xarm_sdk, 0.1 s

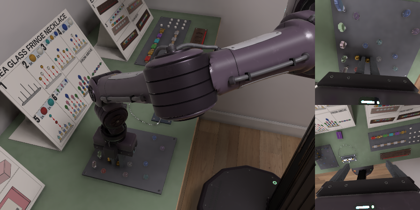R 539 -165 361, 0 0 -100, 0 -100 0, 110. L 488 320 14, 0 0 -100, -100 -9 0, 13. Camera 206 757 724, 25 -68 -68, -94 -35 1
right.set_servo_cartesian([539.3, -164.5, 360.6, 179.9, 0.1, 0.0])
right.set_gripper_position(850)
left.set_servo_cartesian([488.2, 319.5, 13.6, -180.0, 0.2, -84.7])
left.set_gripper_position(103)

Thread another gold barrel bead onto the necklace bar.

right.set_servo_cartesian([539.4, -164.3, 360.6, 180.0, 0.1, -0.1])
left.set_servo_cartesian([487.6, 316.4, 19.5, -179.9, 0.2, -84.7])
left.set_gripper_position(3)
